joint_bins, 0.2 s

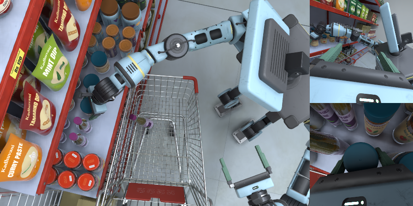R joints 132 18 -111 27 -83 63 25, 810 -344 929, 49 -13 -86, -25 -97 1, 82. L joints 102 33 -19 96 -47 81 -23, 460 141 1219, -23 -97 -7, -97 22 11, 110. Torso joints 321. Camera 737 68 2257, -13 -21 -97, -85 53 0

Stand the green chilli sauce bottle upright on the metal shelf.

137 137 125 150 124 131 140 191 128 128 128 128 128 128 128 255 128
